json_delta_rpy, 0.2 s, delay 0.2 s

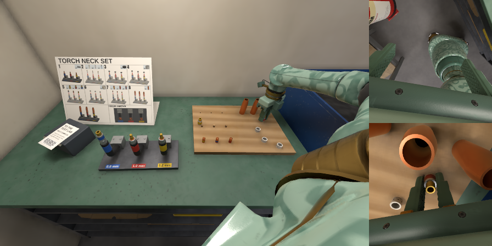R 323 -679 36, -2 0 -100, -17 -99 1, 19. L 383 290 299, 0 0 -100, 0 -100 0, 110. Base. Head -40 44. Camera 156 -53 513, 55 -46 -69, -64 -77 0

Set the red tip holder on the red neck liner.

{"right": {"position": {"x": 0.0, "y": -0.5, "z": 10.3}, "grip": 0.00}}
